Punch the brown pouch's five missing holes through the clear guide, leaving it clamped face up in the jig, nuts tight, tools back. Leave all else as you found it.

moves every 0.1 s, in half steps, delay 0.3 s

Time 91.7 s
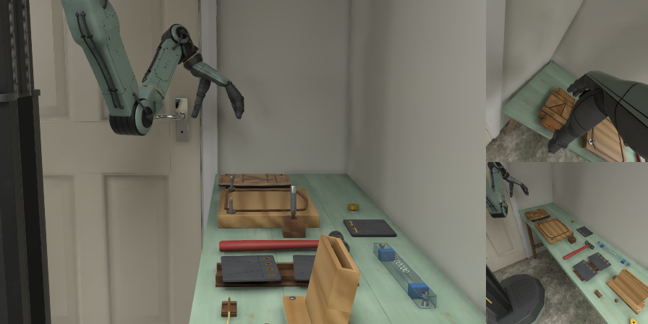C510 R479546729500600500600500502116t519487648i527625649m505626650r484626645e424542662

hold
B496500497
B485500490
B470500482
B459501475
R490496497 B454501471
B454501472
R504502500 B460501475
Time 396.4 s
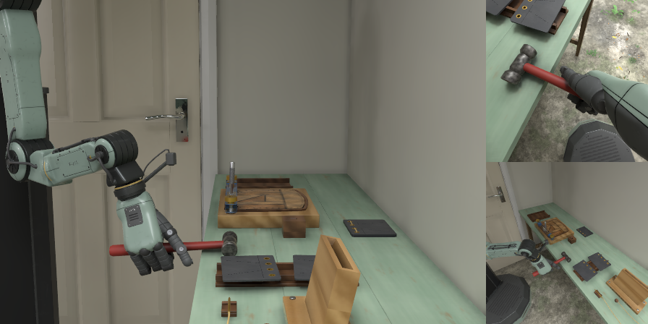C510 R461609563534576555506557418000t579615595i529561598m506555583r484559588e372563613

R500470496490502499500i500499497m500500497r500500497
R498452494482502499500i500499497m500500497r500500497
R499442492476504500500t496502499i500499497
R498446496470504506500i500499496m500500497r500500497
R498456502467504512500t495502499m500500497r500500497
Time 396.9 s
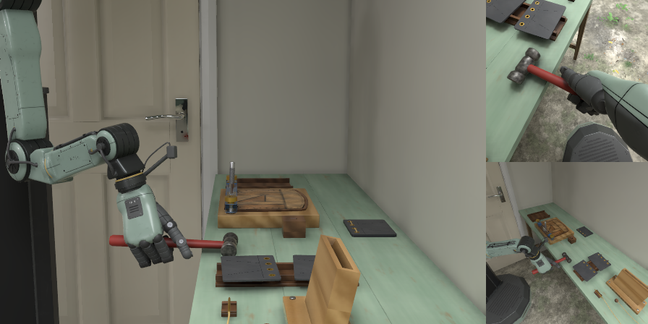C510 R461605562534580550505552414000t579614595i529559595m506554581r484558584e371563614

R497482510469506518500t495502499i500499496m500500497
R497504514468506522500t494502499m500500497r500500497
R495510518468506522500t495502499i500499496m500500497
R495504520465506518500t496502499r500500497
R497494520463504514500i500499496m500501497r500500497
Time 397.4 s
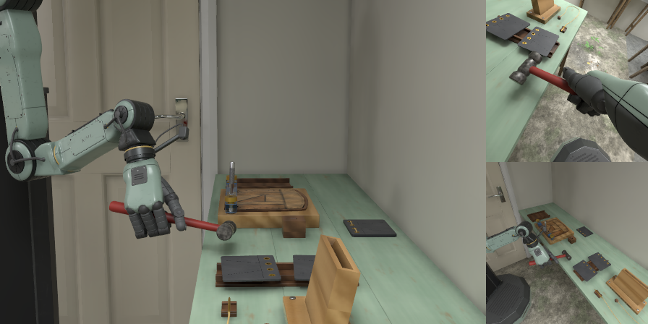C510 R459596561524594524495525403000t572617594i529557593m507553580r484557582e371564616

R499484520461502511500m500501497
R501476520459502509500t499500500i500499496m500501497r500500497
R502468524458502505500m500501497
R506460528456500501500i500499496m500501497r500500497
R510450535454498497500m500501497
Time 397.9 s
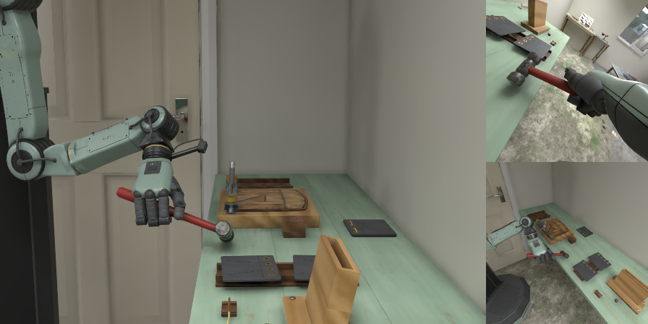C510 R458596565508599493489493401000t568620593i529555591m507552578r484555581e371564618

R509444541452496493500i500499496m500501497r500500497
R511438547453494489500m500501497
R510432555455492485500i500499496m500501497r500500497
R510430561455490481500m500501496
R508432567457490479500i500499496r500500497
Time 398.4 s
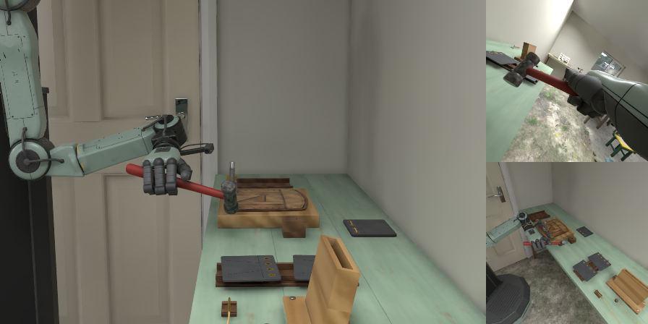C510 R460582573507585447490448415000t567620593i529553589m507551576r484554579e370564620

R504432568459488477500
R501434570463488478500i500500496m500501496r500500497
R497438570467488478500i500500496
R496444568470486476500r500500497
R494454560475488478500i501500496m500501496
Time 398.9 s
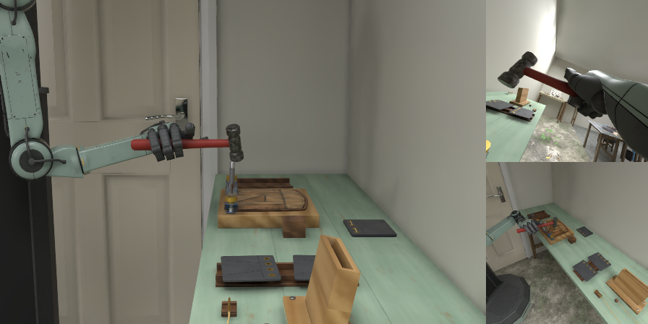C510 R463561590526554420487420442000t567620593i528550586m507549574r484553578e368564622

R493468540485492485500r500500497
R497480522491496489500i500500496
R497488514495496492500i500500496m500502497
R497492510498498494500m500502497r500501497
Ri500500496m500502497
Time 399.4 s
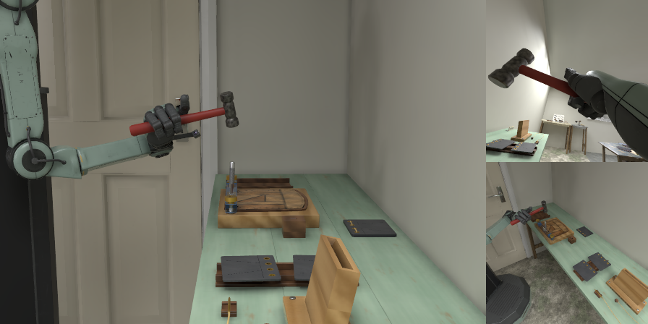C510 R462548606541529414479411460000t567620593i529547582m506548570r484551576e368564622

Ri500500496m500502497
R500498500502500496500m501502497r500500497
Ri500500496m501502497
Rt503499501
R498498498500500496500t506498501i500500496r500501497
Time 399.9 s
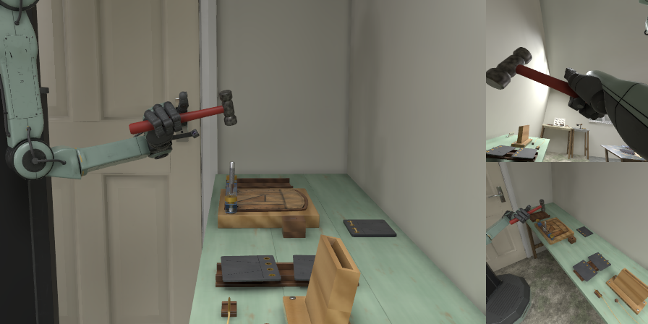C510 R462547607543526414477410462000t567620593i529544578m506547568r484551575e367564622

R498500500488504493500t509496502i500501497
R498500498476506492500t509496502r500501497
R498498498470508494500
R503528492474502504500r500501497
R519616481483486539500
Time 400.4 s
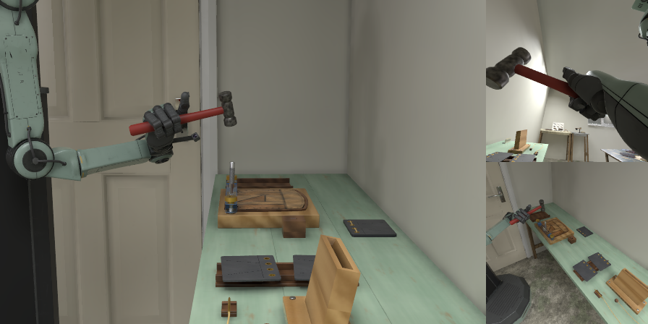C510 R462547607542518411475408469000t574617594i529543575m506546566r484550574e368564622

R532686478494478568500
R507570490500492524500r500501497
R479398511506514464500i500500495r500504495
R481342517503522448500
R487402511502514468500
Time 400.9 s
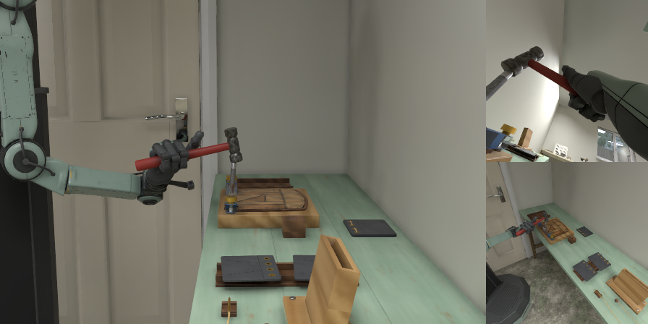C510 R466569604547513413499401485000t577618591i529546578m509543565r484546575e364564620

R496518498500500506500
R517632483495484548500
R532674478494478566500
R506532494501496512500
R477370517507518452500r500503495
